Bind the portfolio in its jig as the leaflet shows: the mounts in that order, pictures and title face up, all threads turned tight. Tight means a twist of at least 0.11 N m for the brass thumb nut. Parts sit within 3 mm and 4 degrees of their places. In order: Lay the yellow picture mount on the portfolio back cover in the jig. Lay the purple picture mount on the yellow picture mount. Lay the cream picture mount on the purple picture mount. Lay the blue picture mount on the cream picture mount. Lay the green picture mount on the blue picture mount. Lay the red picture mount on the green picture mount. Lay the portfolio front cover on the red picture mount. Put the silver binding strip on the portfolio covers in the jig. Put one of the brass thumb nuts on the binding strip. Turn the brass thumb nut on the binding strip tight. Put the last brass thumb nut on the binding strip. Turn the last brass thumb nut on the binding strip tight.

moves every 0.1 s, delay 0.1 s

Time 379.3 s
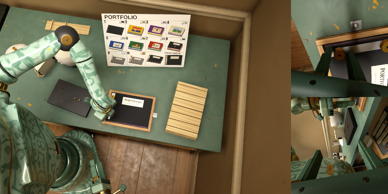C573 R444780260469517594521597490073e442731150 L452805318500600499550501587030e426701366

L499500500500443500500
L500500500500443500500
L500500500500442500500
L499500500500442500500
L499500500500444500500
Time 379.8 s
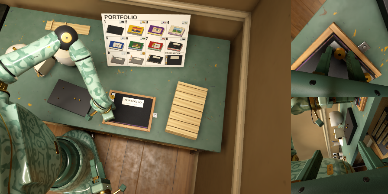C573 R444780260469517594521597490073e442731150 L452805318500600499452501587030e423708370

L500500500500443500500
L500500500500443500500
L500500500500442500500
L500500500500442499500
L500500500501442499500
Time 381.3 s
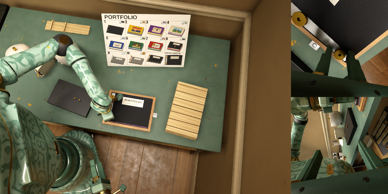C573 R444780260469517594521597490073e442731150 L452804318500600500546500411030e411732376

L500500500501443500500
L500500500501443500500e496510498
L500500500500443500500e499502500
L499500500500443500500e500499501
L499499500500447500500e499501500
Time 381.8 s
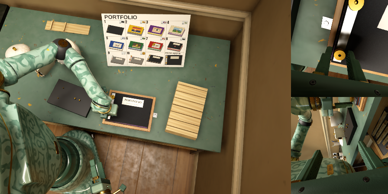C573 R444780260469517594521597490073e442731150 L452805318500600500600500496030e408738375

L499499499500466500500
L500500500
hold
L500500500500500500486
hold
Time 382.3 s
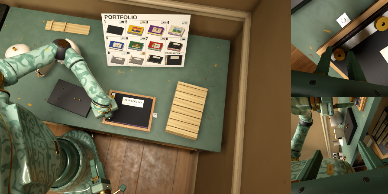C573 R444780260469517594521597490073e442731150 L452805318500600500589501545030e407739375

hold
hold
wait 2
L500499500500522500500
L500499500500544500500
L500499500500553500500
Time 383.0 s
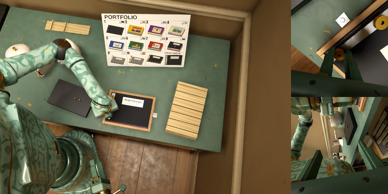C573 R444780260469517594521597490073e442731150 L452805318500600500594501535021e408738375

L499499500500553500500
L499499500500554500500
L499499500500554500500
L499499500500554500500
L499499500500554500500
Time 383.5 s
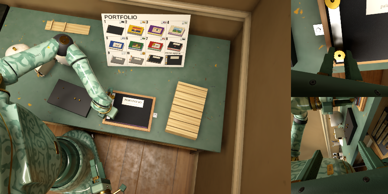C573 R444780260469517594521597490073e442731150 L452805318500600500581500442020e412730376

L499499500500554500500
L499499500500554500500
L499499500500553500500
L499499501500553500500
L500499500500554500500e509481496
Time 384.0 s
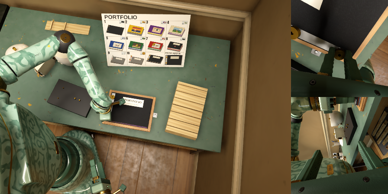C573 R444780260469517594521597490073e442731150 L452805318500600500497500400020e416722375

L500499500500554500500
L500499500500553500500
L500499500500553500500
L500499500500553500500
L500499500500554500500
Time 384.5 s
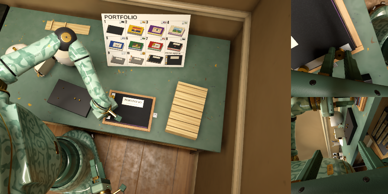C573 R444780260469517594521597490073e442731150 L452805318500600500416500446020e420714373

L500499500500554500500
L500499500500553500500
L500499500500554500500
L500499500500553500500
L500499500500554500500
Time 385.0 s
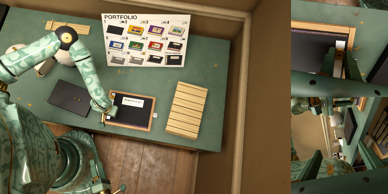C573 R444780260469517594521597490073e442731150 L452805318500600500408500540020e423707370

L500499500500554499500e502495497
L500499500500554499500e500498500
L500499500500554500500e499501501
L499499500500554500500
L499499500500554500500
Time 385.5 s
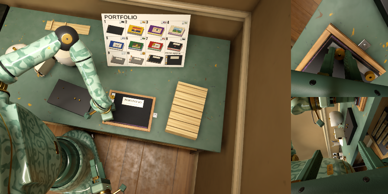C573 R444780260469517594521597490073e442731150 L452805318500600500482500598020e425705368

L500499500500554500500
L500499500500550500510
L500499500500532500500
hold
hold
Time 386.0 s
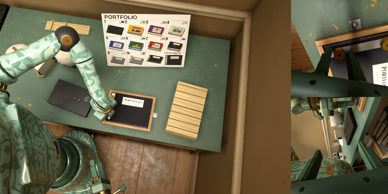C573 R444780260469517594521597490073e442731151 L452805318500600499563500578030e427700365

L499499500500496500500
L499499500500477500500
L499500500500457500500
L500500500500447500500
L500500500500445500500
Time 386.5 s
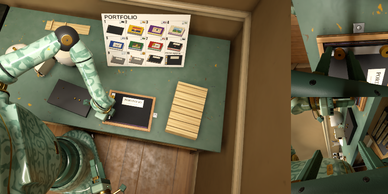C573 R444780260469517594521597490073e442731151 L452805318500600500537500593030e426702366

L500500500500445500500
L499500500500444500500
L499499500500445500500
L499500500500445500500
L500500500500444500500
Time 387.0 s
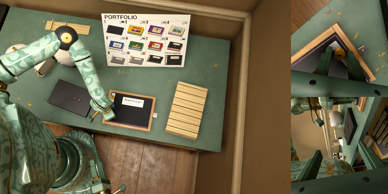C573 R444780260469517594521597490073e442731151 L452805318500600500441500581030e423708370

L500500500500443499500
L500500501500445499500
L499500500500445500500
L500499500500444500500
L500500500500445500500
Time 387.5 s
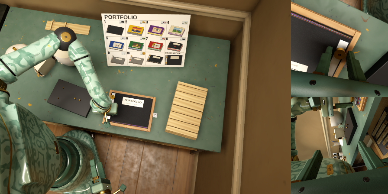C573 R444780260469517594521597490073e442731151 L452805318501600500400501492030e419716374

L500500500500444500500
L499500500501445500500
L499500500501445500500
L499500500500445500500
L500500500500444499500
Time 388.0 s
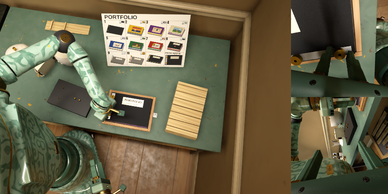C573 R444780260469517594521597490073e442731151 L452805318500600501454500411030e416724375

L500500500500444499500
L500500500500445500500
L500499500500445500500
L500500500501444500500
L499500500501444500500
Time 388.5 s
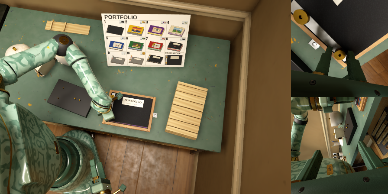C573 R444780260469517594521597490073e442731151 L452805318500600500550500414030e411732376

L499500500500445500500
L500500500500445500500e495511499
L500500500501445500500e499504499
L500499499501447500500e499502499
L499499499500467500500
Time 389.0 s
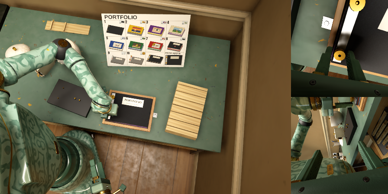C573 R444780260469517594521597490073e442731150 L452805318499600500600501497030e408739375

L499500500500487500500
hold
L500500500500500500486
hold
hold
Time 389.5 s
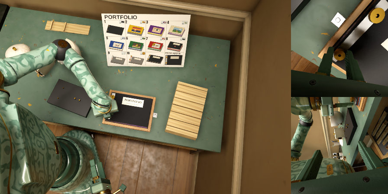C573 R444780260469517594521597490073e442731151 L452805318499600500596501527020e407739374

hold
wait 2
L499500500500523500500
L499500500500545500500
L499500500500556500500
L499499500500556500500
